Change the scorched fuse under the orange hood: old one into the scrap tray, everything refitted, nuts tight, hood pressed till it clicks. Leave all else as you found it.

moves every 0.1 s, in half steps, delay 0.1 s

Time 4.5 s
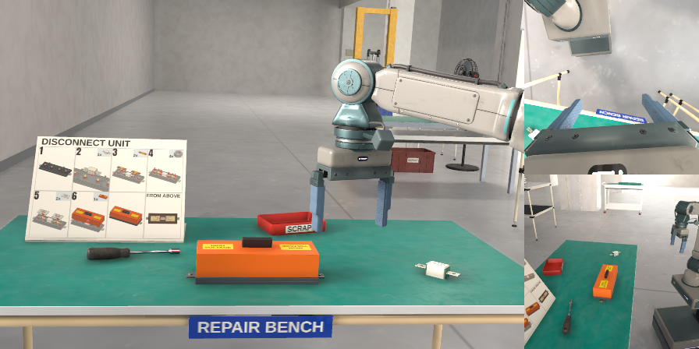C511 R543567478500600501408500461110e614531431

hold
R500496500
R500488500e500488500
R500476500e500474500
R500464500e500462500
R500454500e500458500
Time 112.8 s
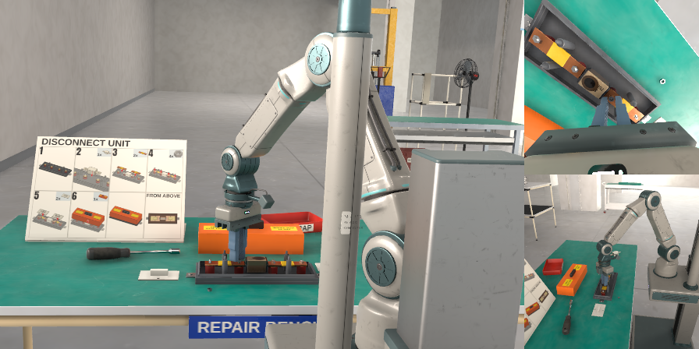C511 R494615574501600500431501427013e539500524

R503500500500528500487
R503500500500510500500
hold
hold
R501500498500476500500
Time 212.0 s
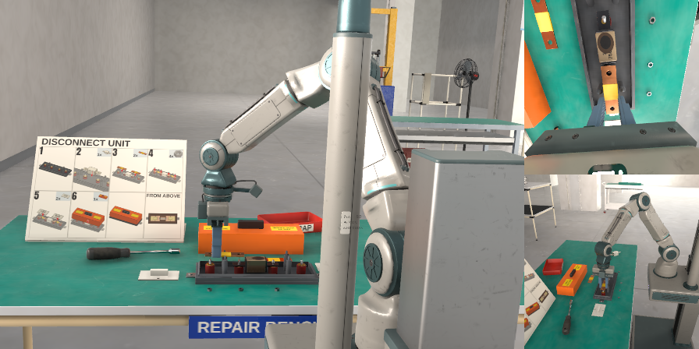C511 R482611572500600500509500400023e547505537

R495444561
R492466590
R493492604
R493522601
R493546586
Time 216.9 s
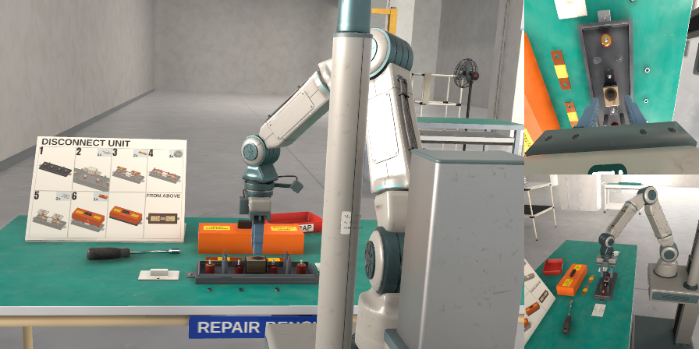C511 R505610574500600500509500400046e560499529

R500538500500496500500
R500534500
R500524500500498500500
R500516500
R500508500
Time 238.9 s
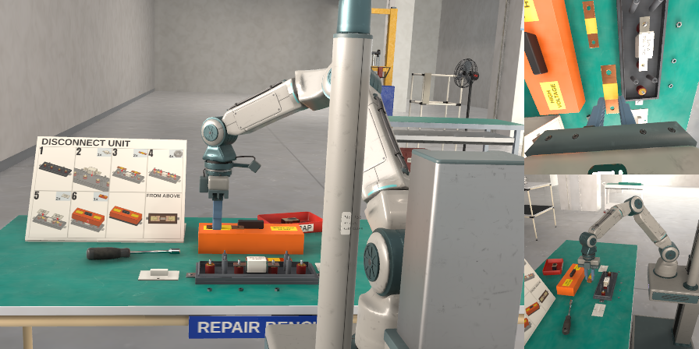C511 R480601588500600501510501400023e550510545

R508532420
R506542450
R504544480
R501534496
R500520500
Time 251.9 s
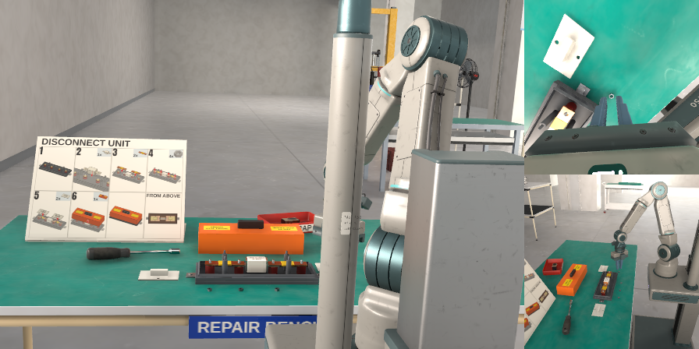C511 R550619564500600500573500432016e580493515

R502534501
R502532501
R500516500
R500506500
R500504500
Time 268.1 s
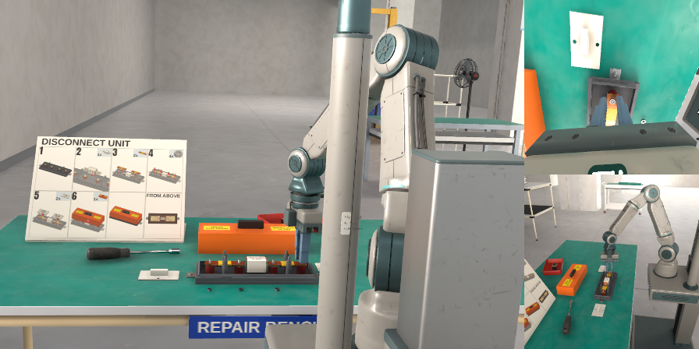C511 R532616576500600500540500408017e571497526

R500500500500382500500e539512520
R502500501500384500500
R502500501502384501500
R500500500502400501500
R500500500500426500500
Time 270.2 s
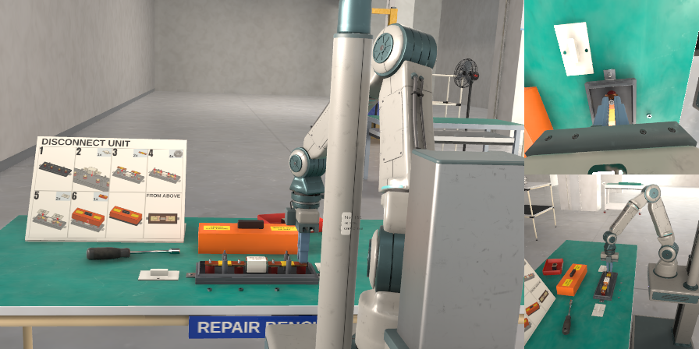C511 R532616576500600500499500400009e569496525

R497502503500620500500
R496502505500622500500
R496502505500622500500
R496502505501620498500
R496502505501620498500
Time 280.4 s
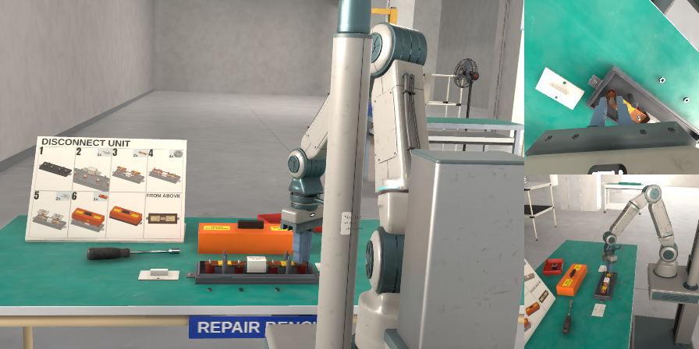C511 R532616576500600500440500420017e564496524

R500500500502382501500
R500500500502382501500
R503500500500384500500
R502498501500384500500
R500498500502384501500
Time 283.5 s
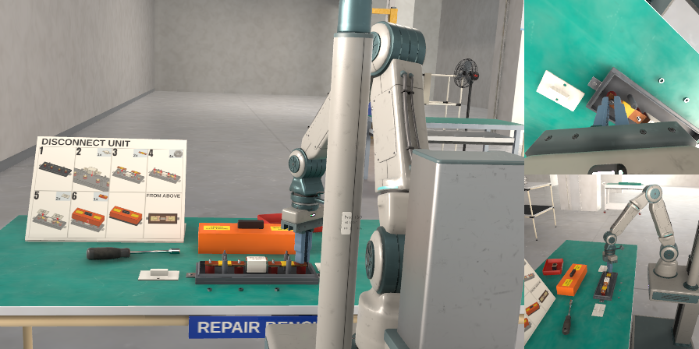C511 R532616576500600500423500436009e563495523

R496502505502614501500
R498502506502614501500
R498502506500616500500e488500498
R498502506501616498500
R499502504501614498500
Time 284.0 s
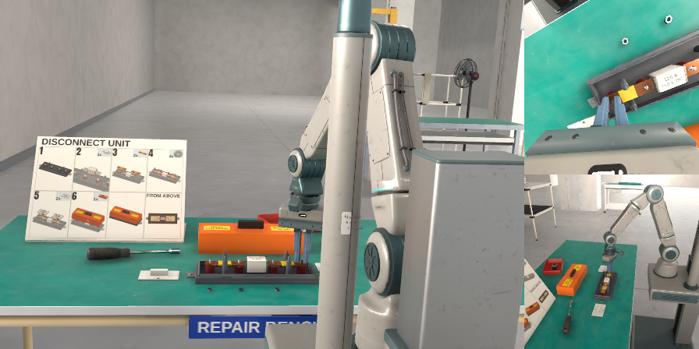C511 R531616575500600499406500534009e558495521

R499502504503614500500
R499502504502616501500
R500502503500616500500
R500502503500608500500
R500502503501570498500
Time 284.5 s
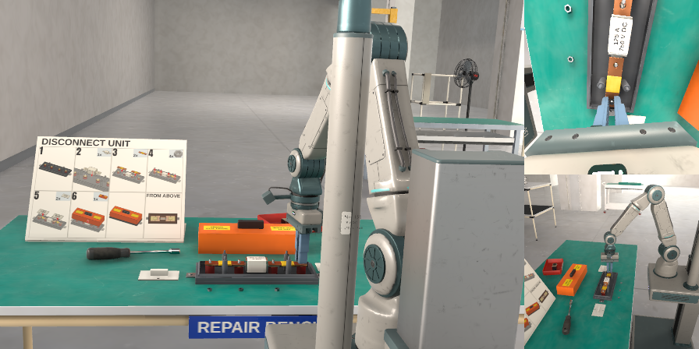C511 R531616576500600500482500598009e554495519

R500502503501528498500
hold
hold
R502502501500500500510
R502502501500500500505
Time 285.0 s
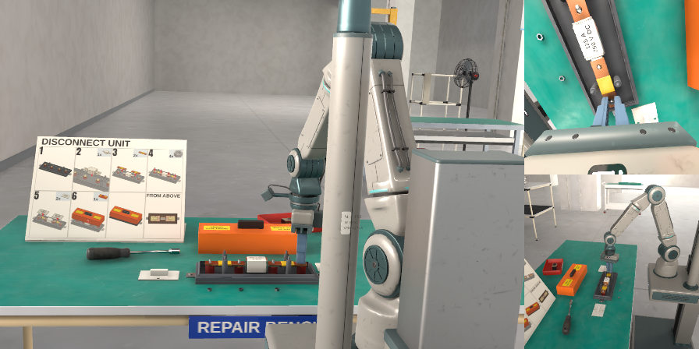C511 R531616576500600500513500599010e553495519

R502498501
R500486500
R498474499500498500500
R495462490500484500500
R490456481500464500500
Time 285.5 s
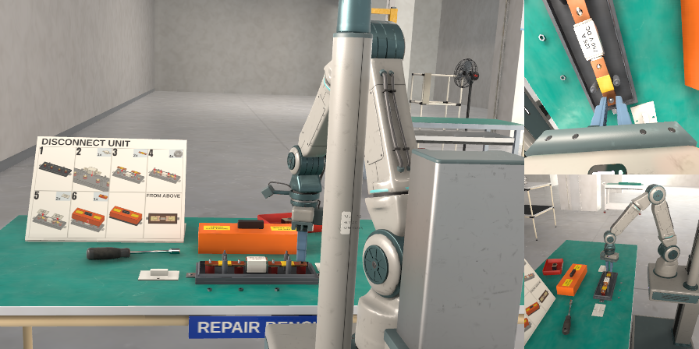C511 R531614576500600500512500599015e553494517

R480466465500434500500
R472482450500408500500
R468492442500394500500
R468496442499390502500
R468500442499390502500
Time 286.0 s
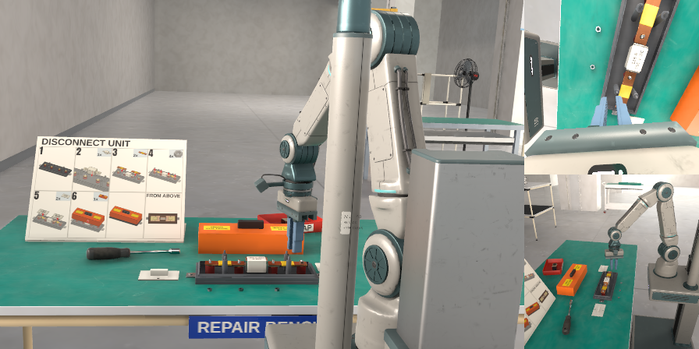C511 R526607566500600501451500587015e557491508

R467506443500390500500
R470522446500400500500
R475540455500416500500
R485550474500450500500
R493546489500480500500
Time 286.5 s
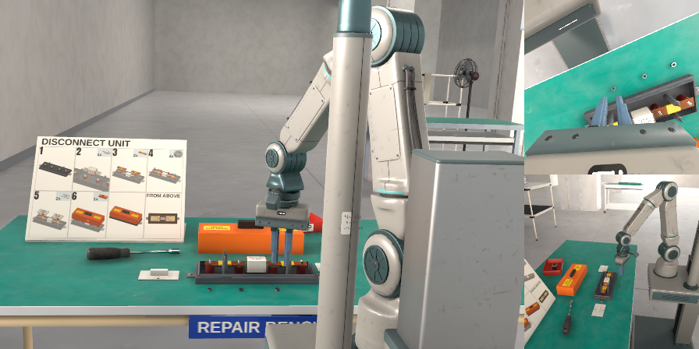C511 R518611552500600500401500514015e557490504

R500532497
R502518501
R502510501
hold
R500502500
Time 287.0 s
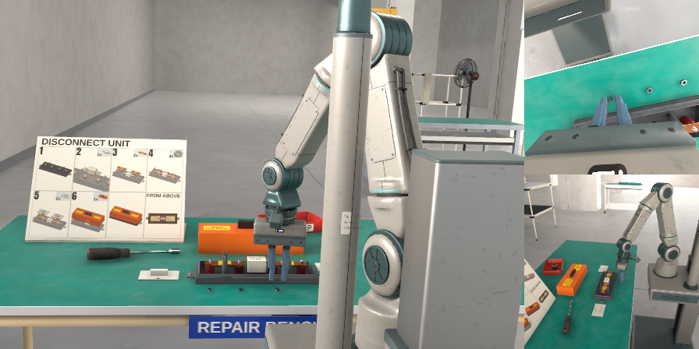C511 R517619551500600500400500505015e554492510

hold
hold
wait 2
R500516500
R498532499
R498532499497498500500
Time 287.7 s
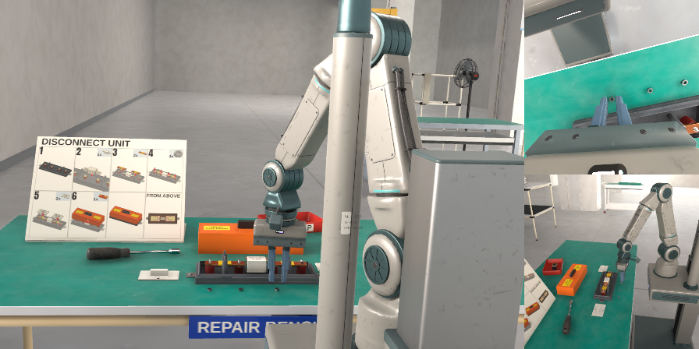C511 R517620551500600501400500505015e553492511

R501516498
R501506498500500500500
R500504500
hold
hold
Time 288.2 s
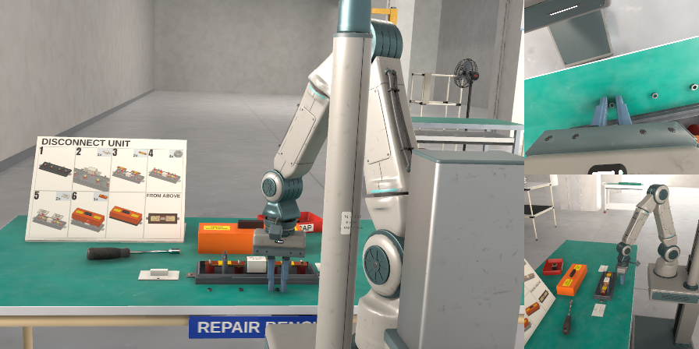C511 R517625551500600500400500505015e551494515

R501498498500500500485
hold
R500500500
hold
hold
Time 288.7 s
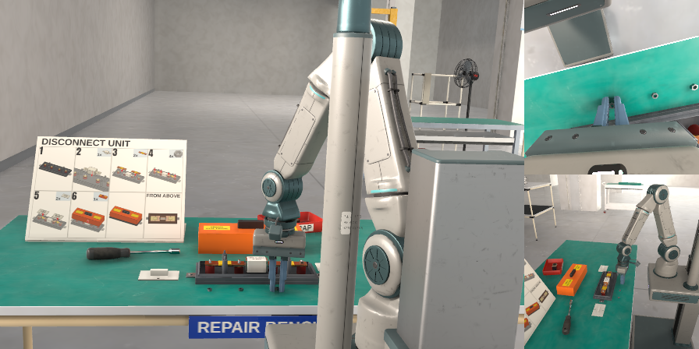C511 R517625551500600500400500505009e551494515

hold
R500494500
R500488500
R500470500
R502450501500496500500
R501430508500480500500
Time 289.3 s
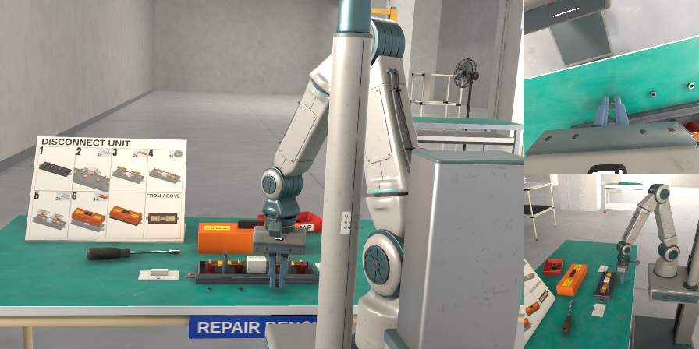C511 R517622551500600500400500505009e552493512

R499424517500458500500
R500444528500428500500
R499472536500406500500
R499492541500394500500
R498498543500392500500
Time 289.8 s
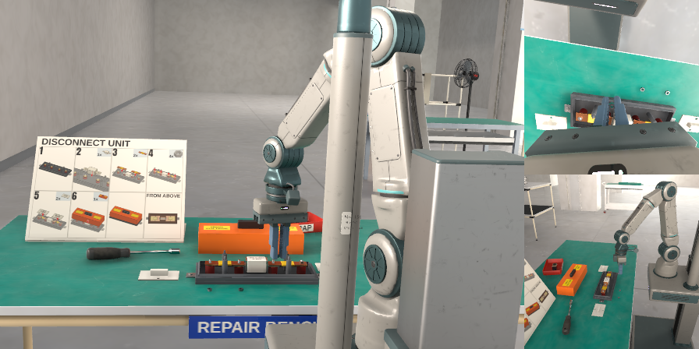C511 R517607556500600500409500458009e557490505

R499500541502392501500
R499500541502392501500
R499500541502392501500
R499500541502394501500
R499502538500400500500
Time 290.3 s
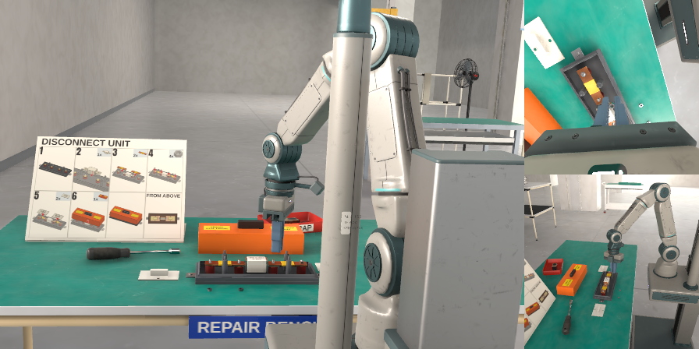C511 R517607567500600500484500401009e558492513

R499504536500408500500
R500510528502426501500
R500512518502448501500
R499512510502472501500
R500512503
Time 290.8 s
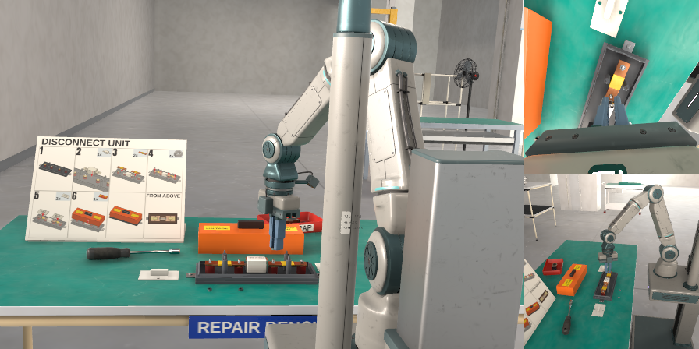C511 R516608575500600500554500416009e559495522

R500510500
R501506498
R500502500
hold
hold
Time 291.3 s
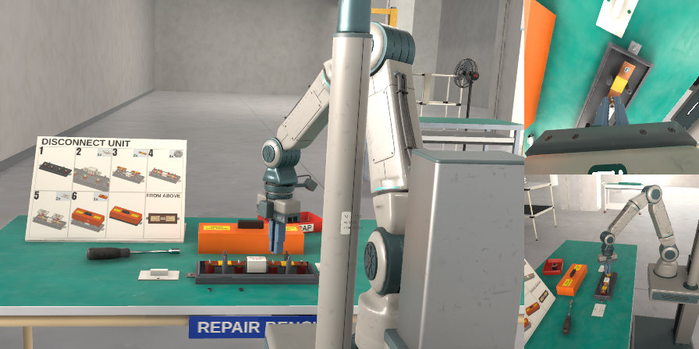C511 R516611576500600500558500418009e559496523

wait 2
R502508501
R503518500
R503520500498498499500
R500516500
R500512500
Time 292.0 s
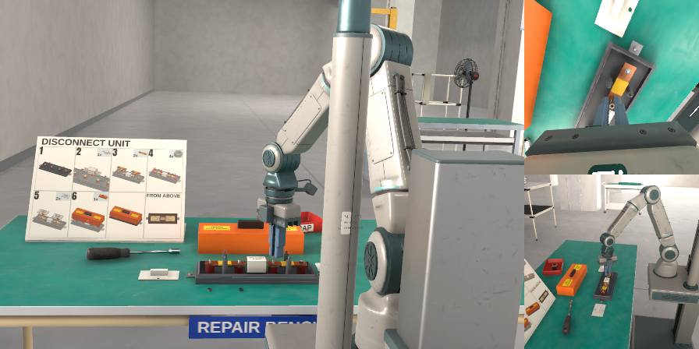C511 R517614576500600499558499419009e558497525

R500508500
R500508500
R500508500
R500504500502500501500
R500502500
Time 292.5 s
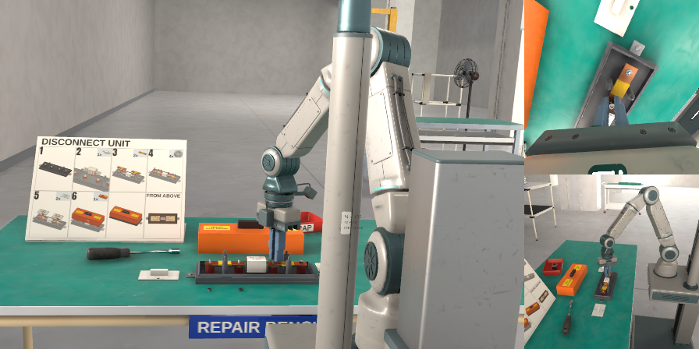C511 R517616576500600499558499419009e558498527

hold
hold
R501502498500544500500
R502502494498588499500
R502500494498608499500
R500500494498610499500
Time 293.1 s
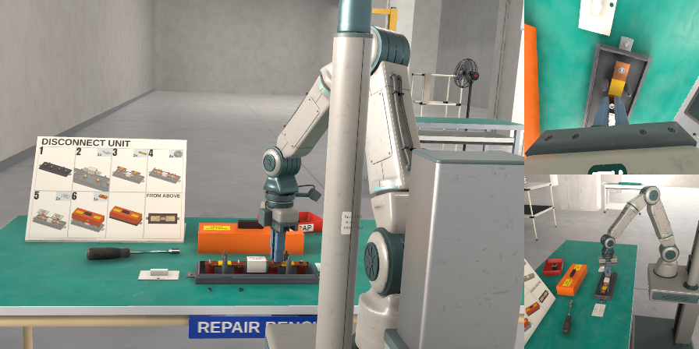C511 R517616575500600500532500405009e557497525

R500500494498610499500
R497502495498608499500
R495502496500608500500
R495502496500602500500
R497500500500566500500
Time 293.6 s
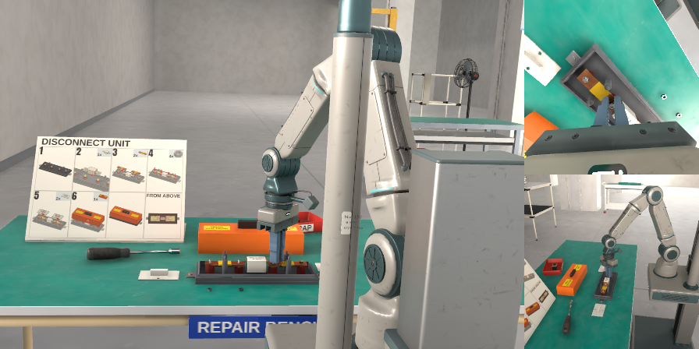C511 R517616573500600500439500421009e552496522

R499500502500526500500
R500500503500506500500
hold
hold
R500500503500500500510
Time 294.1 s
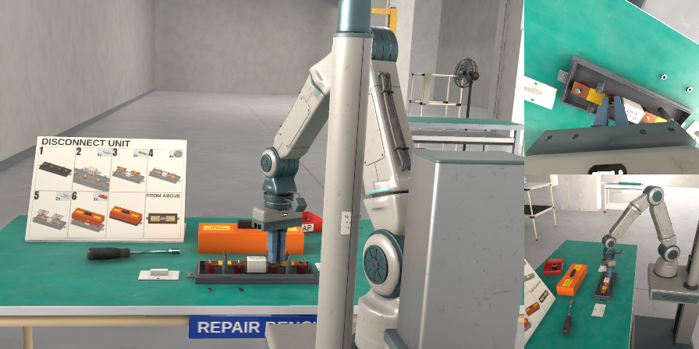C511 R516616573500600499418500442009e550496521

R500500503500500500504
hold
hold
R502500501502492501500
R504500501502454501500
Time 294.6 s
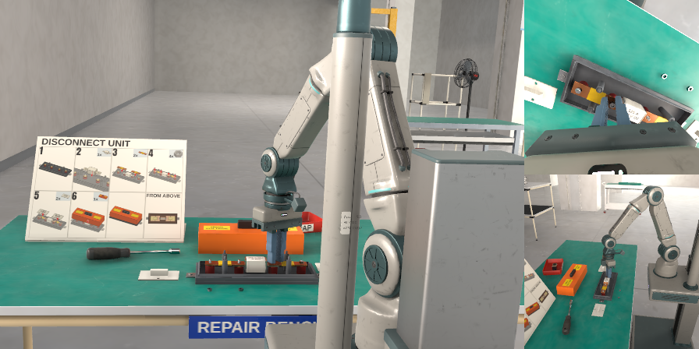C511 R516616573500600499418500442013e550496521

R507498501500414500500
R507498504500394500500
R505498507500390500500
R501500508502388501500
R498500509502388501500
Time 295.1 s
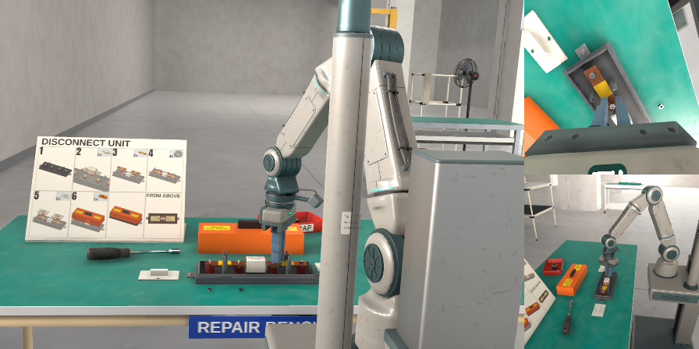C511 R517615574500600500476500403013e554496523

R496500507500390500500
R495500506500390500500
R493500505500390500500
R495500503502394501500
R497500503502424501500
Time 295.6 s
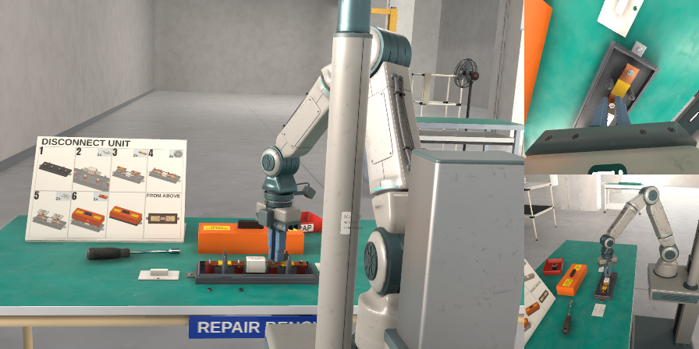C511 R516615576501600500569499427013e559498527

R499500502500458500487
R499498502500482500500
R500500500
hold
R501500498500510500500
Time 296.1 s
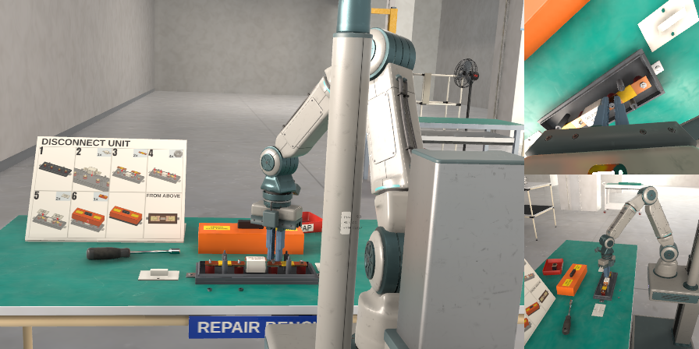C511 R516616576500600500591500459009e561498529

R503500497500548500500
R505500497500588500500
R505500494498610499500
R504500493498616499500
R502500494498616499500
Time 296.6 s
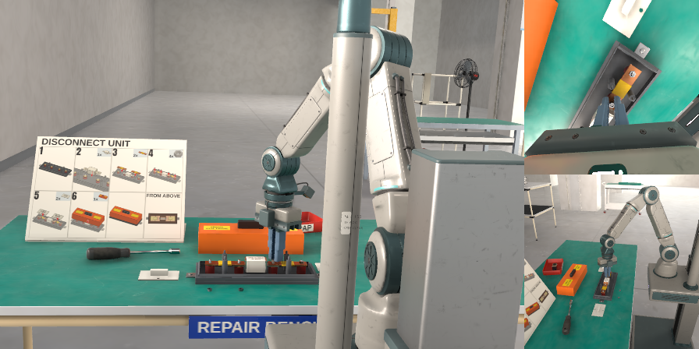C511 R517616576500600500558500418009e558497527

R501500493498616499500
R500500494498616499500
R498500493500616500500
R497500495500616500500
R495500496500608500500
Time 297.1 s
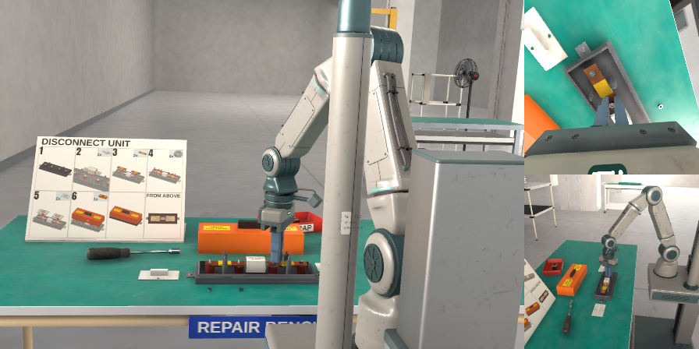C511 R517616574500600500458500409009e553496522

R497500497500568500500
R500500500500526500500
hold
hold
R502500501500500500510
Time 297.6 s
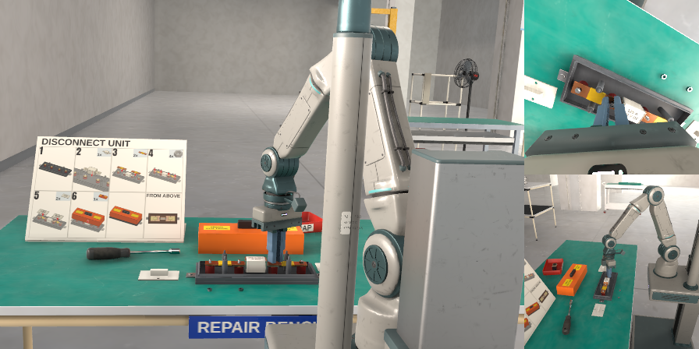C511 R516616573500600500419500442009e551496521

R502500501500500500504
hold
hold
R500500500500492500500
R503500500500456500500
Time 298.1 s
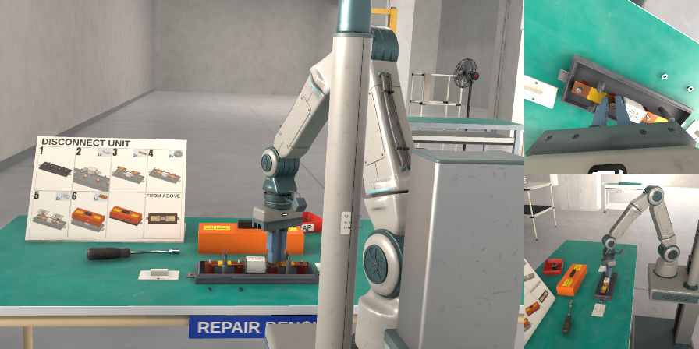C511 R516616573500600500419500442013e551496521

R506500502500416500500
R507500504500394500500
R505500507500388500500
R501500508500388500500
R498500509499390502500
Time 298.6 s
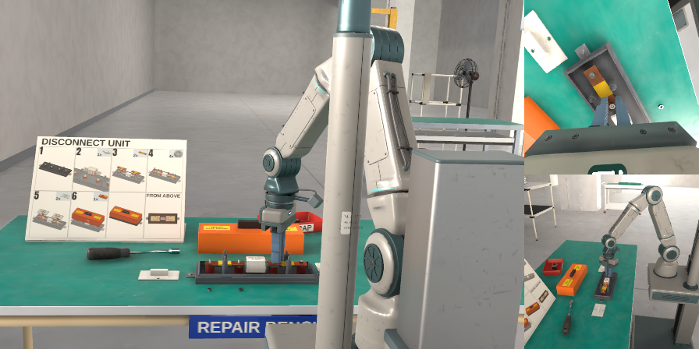C511 R517616574500600500476500403013e554496523

R496500507500390503500
R495500506502390501500
R495500503502388501500
R495500503500394500500
R497500503500424500500
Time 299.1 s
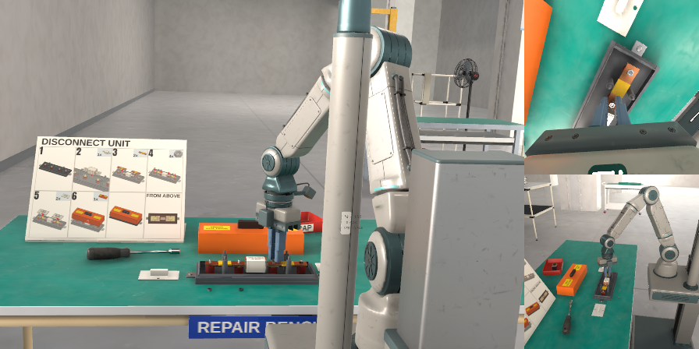C511 R516616576500600500569500428013e559498527

R497498503500458500487
R499500502500484500500
R500500500
hold
R501500498500508500500
